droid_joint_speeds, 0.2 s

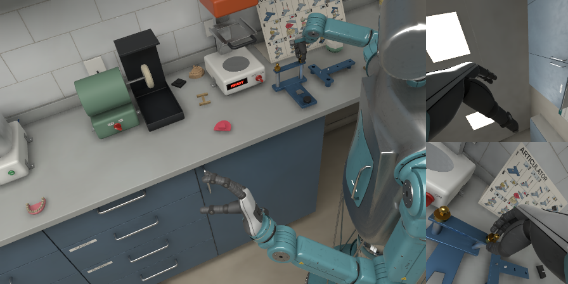R joints -38 52 54 118 32 -93 65, 253 -636 1025, 0 -1 -100, 24 -97 1, 23, tips 14 28 124, 24 66 126, 6 65 126. L joints 4 7 -2 119 3 21 -2, 498 217 1237, 97 -6 22, 23 9 -97, 96, tips 15 12 123, 21 -106 124, 4 -106 125. Torso joints 386. Base. Camera 328 694 1899, 19 -68 -71, -98 -13 -14

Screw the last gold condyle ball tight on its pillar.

[-0.35, -0.28, 0.52, -0.09, 0.78, 0.99, -1.76, 0.71, 0.000, 0.000, 0.000, 0.000, 0.005, 0.000, 0.000, 0.015, 0.000, 0.00, 0.00, 0.00, 0.00, 0.00, 0.00, 0.00, 0.00, 0.000, 0.000, 0.000, 0.000, 0.000, 0.000, 0.000, 0.000, 0.000, 0.000, 0.000, 0.000, 0.00]
